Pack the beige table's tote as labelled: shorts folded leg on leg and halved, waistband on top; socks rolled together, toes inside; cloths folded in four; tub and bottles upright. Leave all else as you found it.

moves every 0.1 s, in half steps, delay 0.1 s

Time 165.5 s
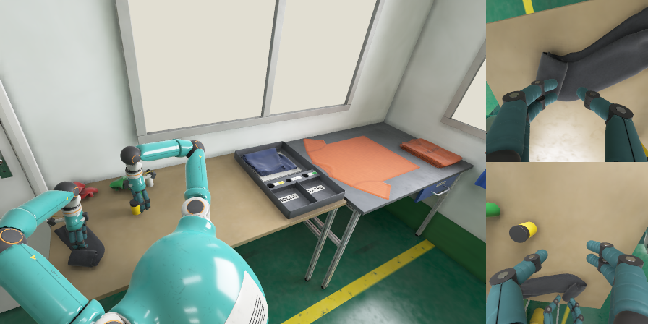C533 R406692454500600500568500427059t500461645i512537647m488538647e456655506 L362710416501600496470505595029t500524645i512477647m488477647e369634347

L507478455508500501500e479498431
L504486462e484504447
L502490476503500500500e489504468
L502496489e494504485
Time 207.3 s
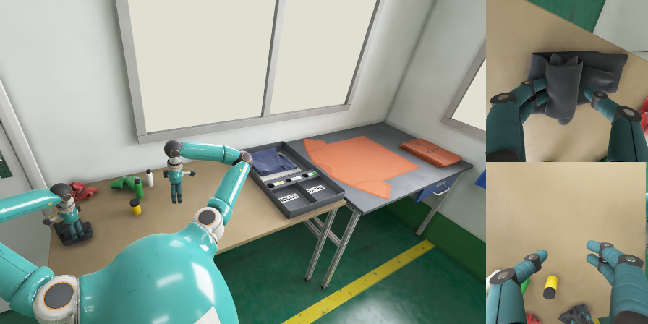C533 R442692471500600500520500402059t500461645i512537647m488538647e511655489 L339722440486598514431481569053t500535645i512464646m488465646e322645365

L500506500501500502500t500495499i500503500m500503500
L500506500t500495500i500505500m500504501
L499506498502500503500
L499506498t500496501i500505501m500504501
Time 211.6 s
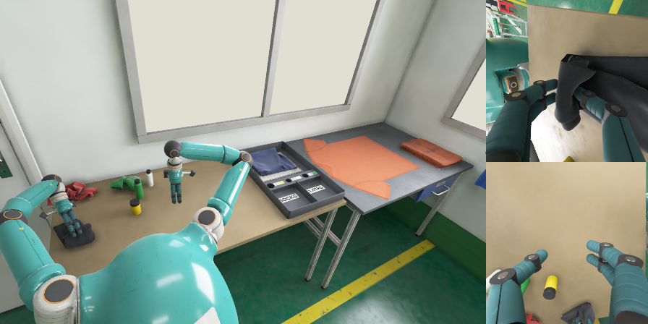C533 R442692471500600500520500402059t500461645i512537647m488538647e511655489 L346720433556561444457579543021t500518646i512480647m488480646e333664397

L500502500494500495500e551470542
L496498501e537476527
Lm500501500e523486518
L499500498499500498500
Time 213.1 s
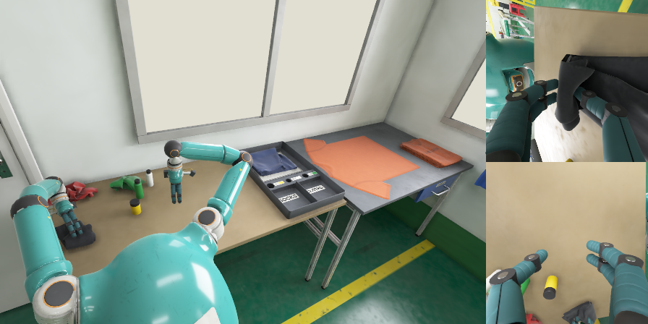C533 R442692471500600500520500402059t500461645i512537647m488538647e511655489 L346720433556562444456579544025t500522646i512479647m488479647e341657402

L500498503508500507500
L497498502506500505500t500505500i500495500m500495500e489490485
L497500502505500506500e489494488
L498500504506500508500t500504500i500496500m500495500e493488488
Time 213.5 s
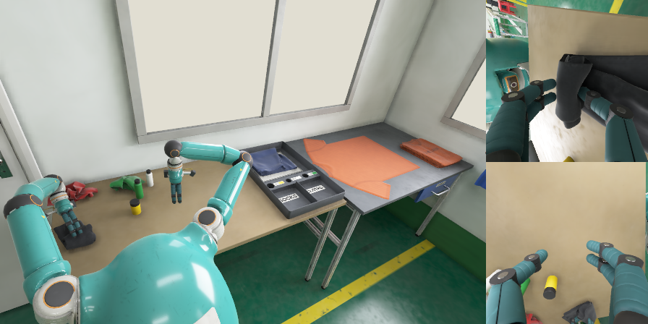C533 R442692471500600500520500402059t500461645i512537647m488538647e511655489 L345720433552567447452574547036t500527646i512474647m488474647e339655400

L496498505510500510500m500497500e494480485
L493496508513500511500t500504500i500496500m500496500
L493496508514500512500e493476480
L493498508512500513500t500504500i500496500m500496500e492480479
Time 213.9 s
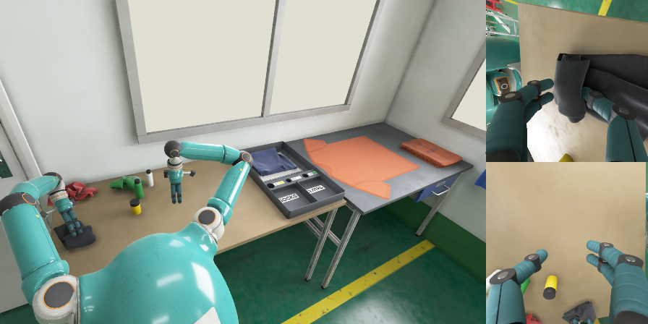C533 R442692471500600500520500402059t500461645i512537647m488538647e511655489 L344719435546576454447565554043t500531646i512470647m488470647e338650396

L492498506512500513500e492480479
L493496508512500513500t500504500i500496500m500496500e493480480
L493496508512500513500e493482480
L494498505512500513500t500504500i500496500m500496500e492482479
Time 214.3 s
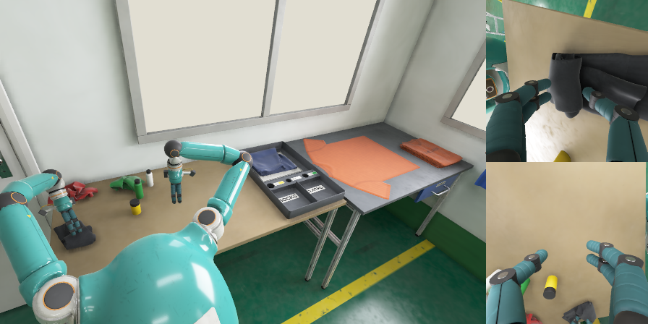C533 R442692471500600500520500402059t500461645i512537647m488538647e511655489 L342719437539583460441556559050t500534646i512467647m488467647e336646392

L497492502514500512500e488480469
L500488500515500514500t500503500i500497500m500497500e486478463
L502488499516500515500e486478463
L502486499516500515500t500503500i500497500m500497500e484482462
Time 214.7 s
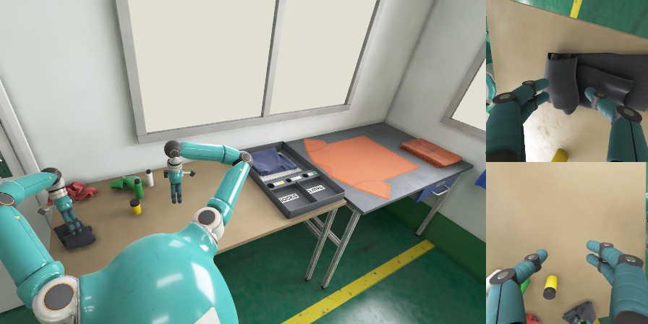C533 R442692471500600500520500402059t500461645i512537647m488538647e511655489 L342717437529591470436542564056t500537646i512464647m488464647e333641384

L502488499513500515500e487486465
L502488499513500515500t500503500i500496500m500496500e487490465
L502488499515500514500e486492463
L502490496516500515500t500502500e486492463
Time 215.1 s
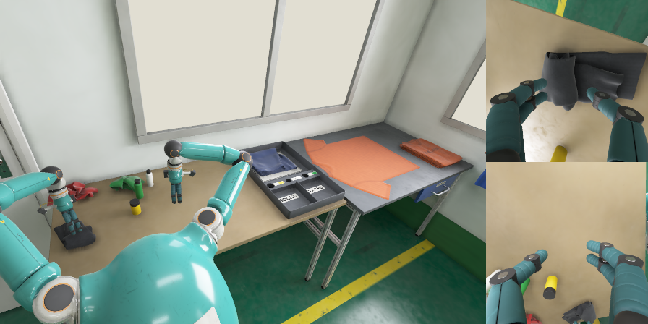C533 R442692471500600500520500402059t500461645i512537647m488538647e511655489 L342715437519596481432527568062t500540646i512461647m488461647e330639376

L508490494517500517500e486492461
L511492492519500519500t500502500m500499500e485496459
L512494489519500519500e487496458
L512494489519500519500i500499500m500499500e487498462
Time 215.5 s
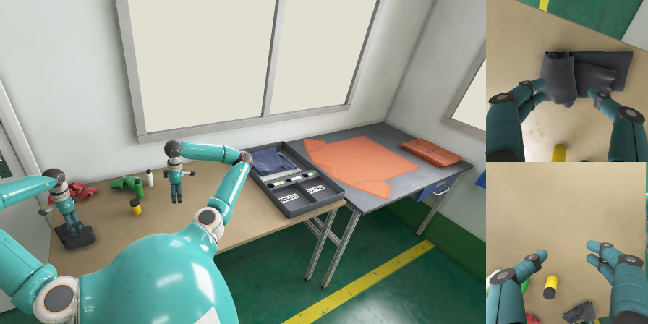C533 R442692471500600500520500402059t500461645i512537647m488538647e511655489 L343713436505600495430507571065t500542646i512460647m488460647e327637367

L510492490519500519500e487502465
L510494490519500519500i500498500m500499500e489504468
L512496489519500519500m500499500e489508471
L510494490516500515500e491508477
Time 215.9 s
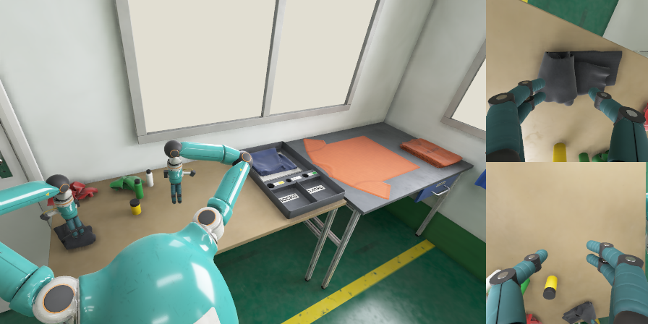C533 R442692471500600500520500402059t500461645i512537647m488538647e511655489 L346712434490599510430486570066t500542646i512459647m488459647e324638360

L504496495509500509500
hold
hold
hold
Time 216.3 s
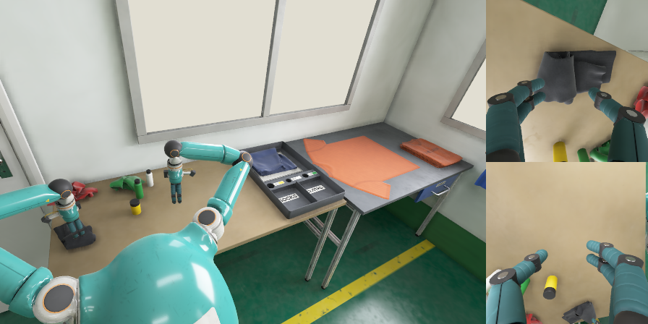C533 R442692471500600500520500402059t500461645i512537647m488538647e511655489 L346711433487598514431481570067t500542646i512458647m488459647e324638358

hold
L503510498501500502500t500503500i500498500m500497500
L504518495504500505500t500505500i500496500m500496500e494510499
L502520493504500505500i500496500m500495500e493512498
L502520493504500505500t500504500i500496500m500496500
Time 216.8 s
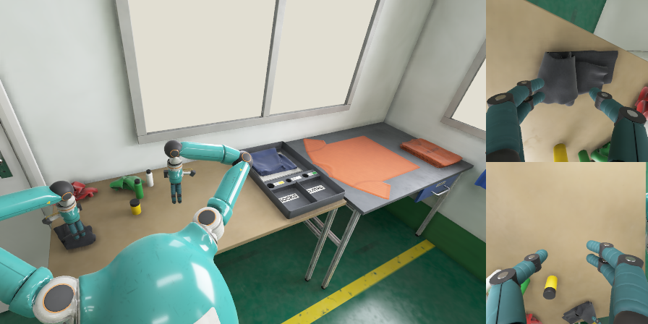C533 R442692471500600500520500402059t500461645i512537647m488538647e511655489 L346714432484598515431478569072t500545646i512456647m488456647e323640358

L505520494505500506500t500504500i500496500m500495500
L505520494506500505500t500504500i500496500m500496500
L504520495505500504500t500505500i500495500m500495500
L504518495502500503500t500499500i500501500m500501500
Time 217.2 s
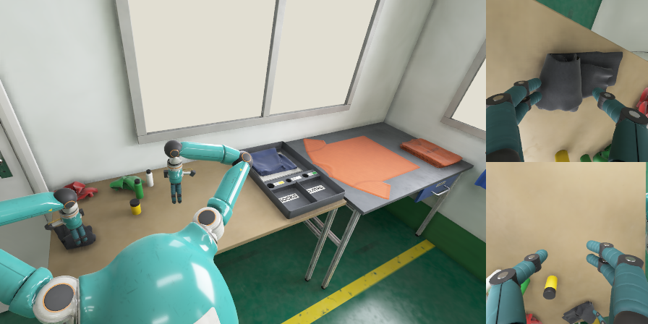C533 R442692471500600500520500402059t500461645i512537647m488538647e511655489 L347719431480596519432472568082t500550646i512451647m488451647e322641358

L503514498
L500510500t500494500m500504500
L498506501499500498500i500504500m500505500
L497506502498500497500i500504500m500505500
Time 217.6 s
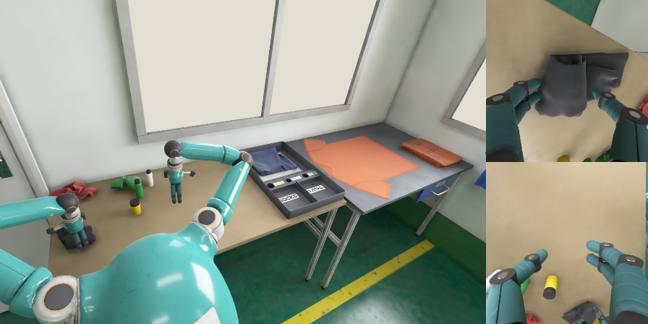C533 R442692471500600500520500402059t500461645i512537647m488538647e511655489 L347721431480596519432472568076t500546646i512453647m488454647e322642359

L497506502498500497500i500504500m500505500
L498506501t500495500i500508500m500505500
L500504500501500502500t500492500i500504500m500505500
L500502500504500505500t500490500i500508500m500505500
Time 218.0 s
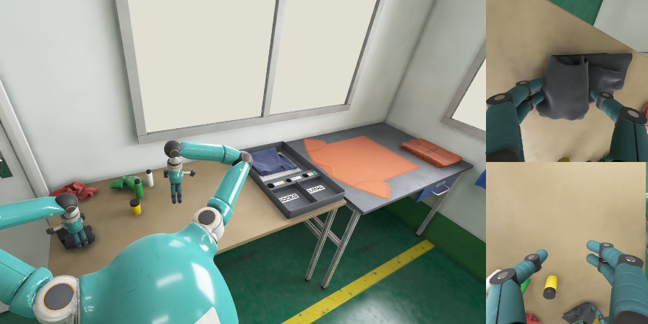C533 R442692471500600500520500402059t500461645i512537647m488538647e511655489 L347722431481596519432473568066t500542646i512460647m488459647e322643359

L502500499506500505500t500496500i500505500m500505500
L502500499506500505500t500495500i500505500m500505500
L500500500505500506500t500495500i500505500m500505500
L500502500505500506500i500506500m500509500
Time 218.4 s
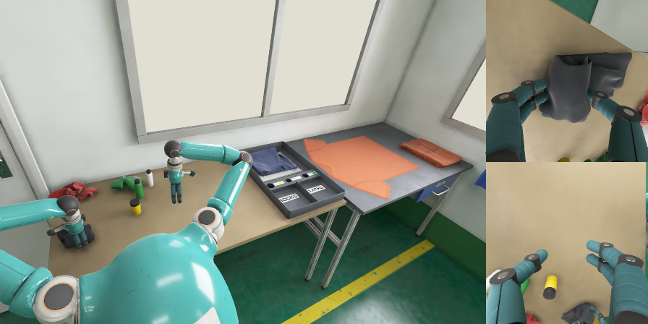C533 R442692471500600500520500402059t500461645i512537647m488538647e511655489 L347722431477595522433468567055t500536646i512464647m488464647e322643359

L500502500506500505500t500494499m500505500
L502502499506500505500t500494499i500506499m500505500
L502500499505500506500t500494500i500506500m500505500
L500500500505500506500t500495500i500506500m500505500
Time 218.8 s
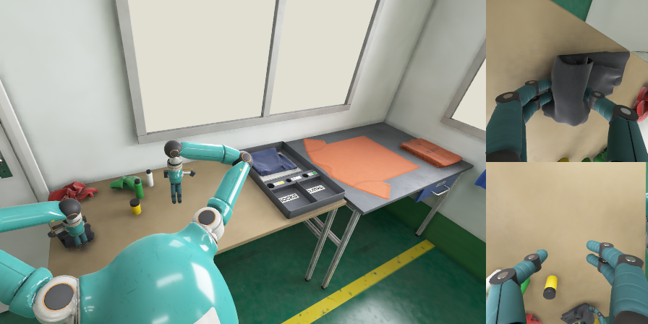C533 R442692471500600500520500402059t500461645i512537647m488538647e511655489 L347723431473593527435462566042t500529645i512470647m488470647e322643359

L500502500506500505500t500495500i500505500m500505500
L499502498505500504500t500495500i500506500m500505500
Lm500505500
L500500500i500502500m500502500
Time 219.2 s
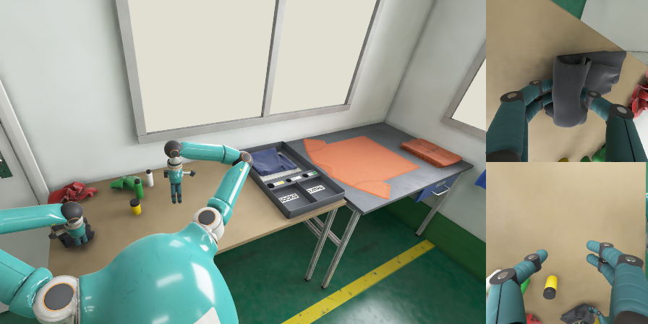C533 R442692471500600500520500402059t500461645i512537647m488538647e511655489 L347723431470591530436458564031t500524646i512476647m488475647e321643359

Lt500495499i500504499m500504499
Lt500495499i500504499m500504499
hold
Lt500497499i500503499
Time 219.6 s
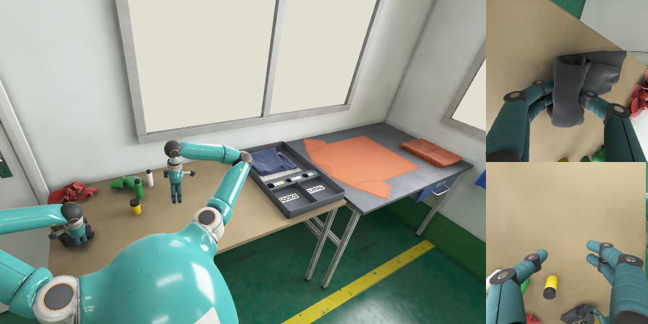C533 R442692471500600500520500402059t500461645i512537647m488538647e511655489 L347723431470591530436458564022t500519645i512481646m488479646e321643359

Li500502500
Lt500499500i500501500
Lm500501500
Lt500501500
L498498501495500496500
L497496502491498491500
L497494502487498485500e504490499
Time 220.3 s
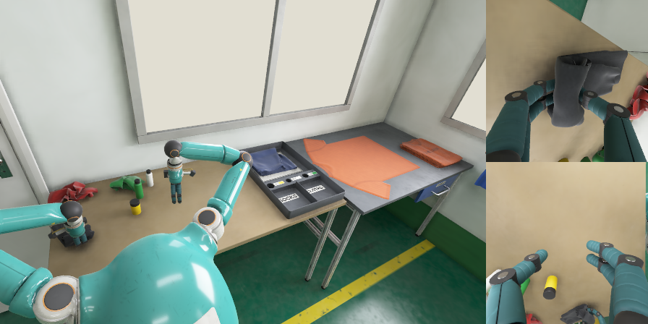C533 R442692471500600500520500402059t500461645i512537647m488538647e511655489 L347722431473592527435462565023t500521645i512481646m488479646e322643359

L495494504480500480500t500499500
L495492504479500478500m500500501
L495494504479500478500
L495494504479500478500i500499500
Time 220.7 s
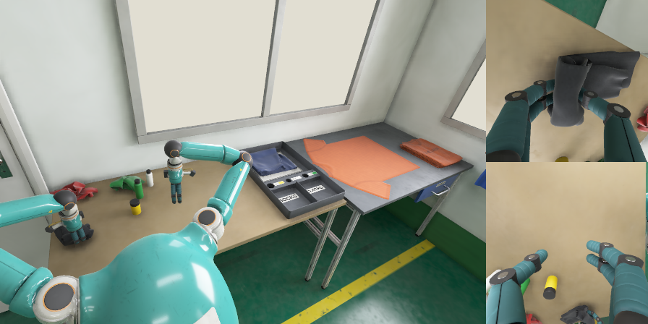C533 R442692471500600500520500402059t500461645i512537647m488538647e511655489 L346721431488599512430483569023t500520645i512481646m488479647e322643360

L495494504479500478500
L495496504479500478500m500501499
L495496504479500478500i500501500
L497496502480500480500i500501500
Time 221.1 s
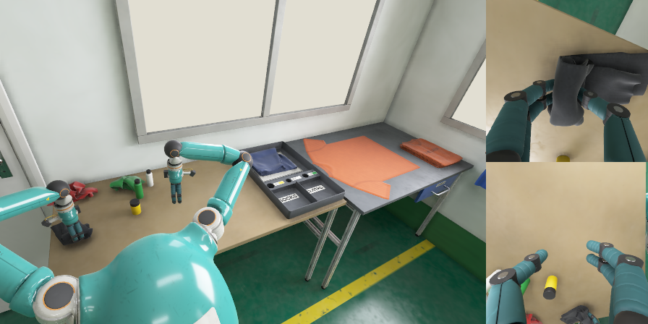C533 R442692471500600500520500402059t500461645i512537647m488538647e511655489 L346720432505600495429507570024t500520645i512480646m488479647e322645365

L496496501480500480500
L496496501479500478500
L497496502479500478500
L497498502477500479500
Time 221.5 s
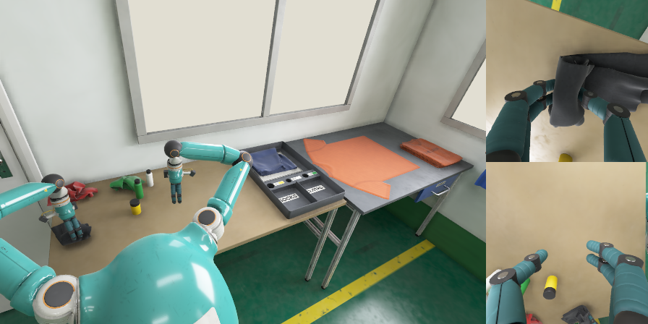C533 R442692471500600500520500402059t500461645i512537647m488538647e511655489 L345718432521596480432529568023t500520645i512480647m488479646e322649371

L497498502477500479500
L497500502479500478500
L496502501479500478500
L496504501480500480500
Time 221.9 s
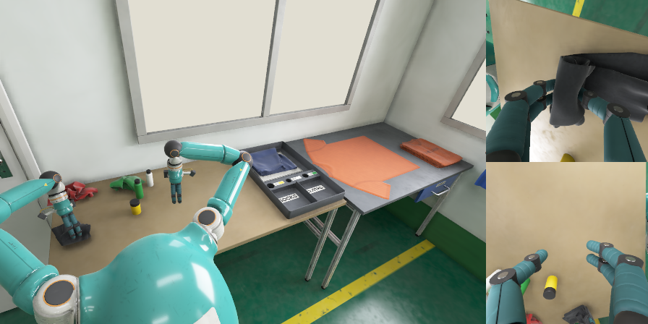C533 R442692471500600500520500402059t500461645i512537647m488538647e511655489 L345718432538585462440553560023t500520645i512480647m488479646e324655379

L498504501480500480500
L498506501479500478500e514532539
L498506501477500479500
L498506501477500479500e520536545
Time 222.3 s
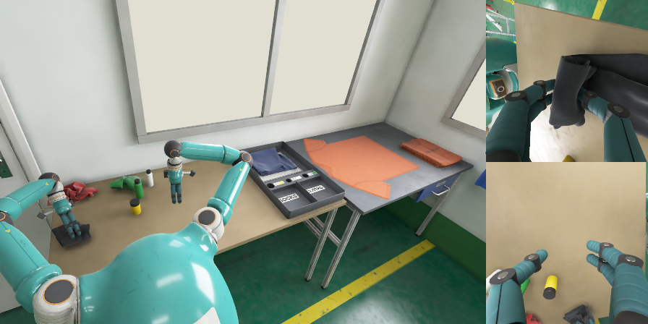C533 R442692471500600500520500402059t500461645i512537647m488538647e511655489 L345719432549572451449569551023t500520645i512480646m488479646e327663388

Re500500500 L497508500479500478500e534514550
L500508500484500485500e545490554
L498502501491500491500e545476544
hold
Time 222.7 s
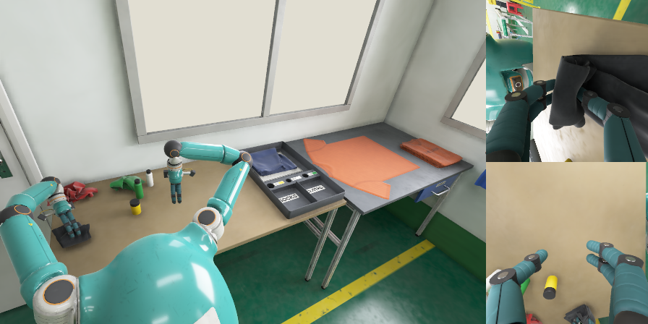C533 R442692471500600500520500402059t500461645i512537647m488538647e511655489 L344720432557559443458581542023t500520645i512480646m488479646e335662398

L497498500
hold
hold
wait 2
L498502504502500503500
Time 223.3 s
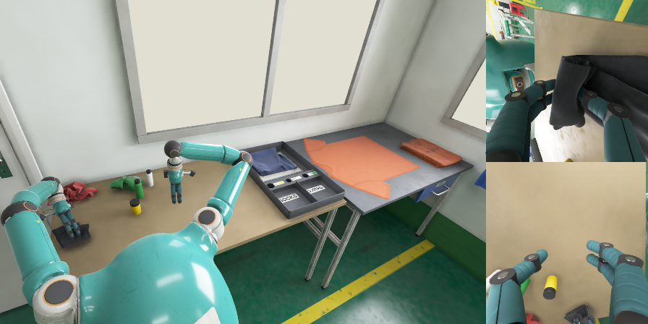C533 R442692471500600500520500402059t500461645i512537647m488538647e511655489 L344719432557559443458581542023t500520645i512480646m488479646e336662399

L493502508505500506500
L488502511510500510500
L485504513514500512500e494490495
L487502509510502510500e494494492
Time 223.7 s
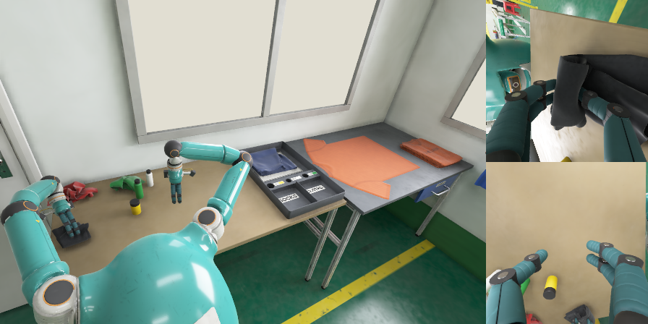C533 R442692471500600500520500402059t500461645i512537647m488538647e511655489 L342720434554565446454576546023t500520645i512480646m488479646e336660398

L494502505505500506500e499494498
L497502502502500503500e499496496
Le500498497
L500500500
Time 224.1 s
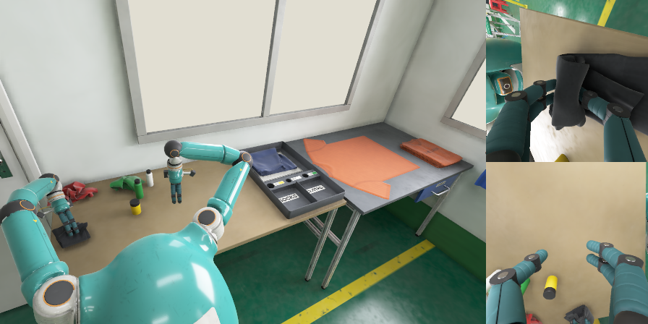C533 R442692471500600500520500402059t500461645i512537647m488538647e511655489 L341721435551570449451572549023t500520645i512480646m488479646e335659397

hold
hold
hold
hold
L498498501504500502500
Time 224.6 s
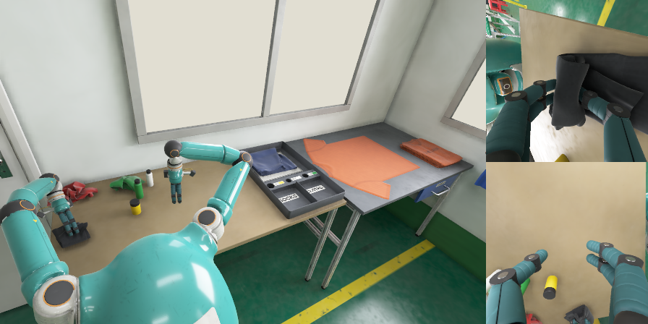C533 R442692471500600500520500402059t500461645i512537647m488538647e511655489 L341721435551569449451572549023t500520645i512480646m488479646e335659398

L497498502505500504500t500502500i500498500m500499500
L497496502506500505500t500504500i500497500m500497500
L495498504506500505500t500505500i500496500m500496500
L495498504505500506500t500505500i500496500m500496500
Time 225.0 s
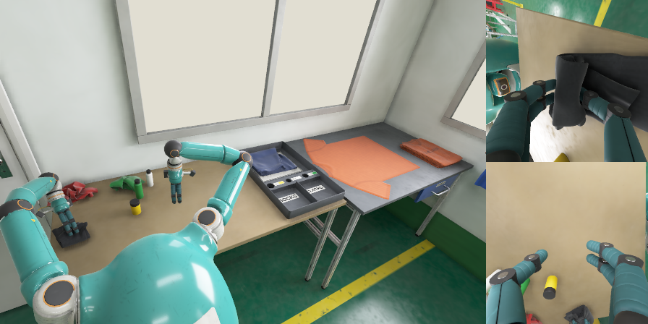C533 R442692471500600500520500402059t500461645i512537647m488538647e511655489 L340720435548573452449568552027t500523645i512478647m488478646e335657396

L498498504505500506500t500504500i500496500m500496500
L497496502506500505500t500503500i500496500
L497496502506498505500t500504500i500496500m500496500
L495496504508498507500
